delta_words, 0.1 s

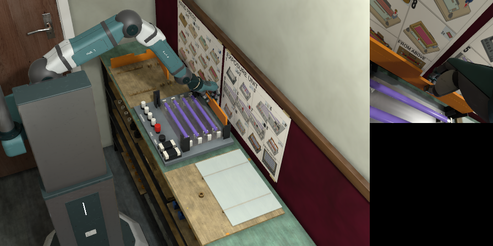R 116 1282 1531, 9 99 13, 95 -12 29, 3, tips 15 38 124, 23 55 126, 6 58 125. Base. Camera 2225, 0 68 73, 100 0 0

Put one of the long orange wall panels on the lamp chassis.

R right 6 down 6 away 2 tipaway 0 close 3t502516495i499491496m500495497 B500500500
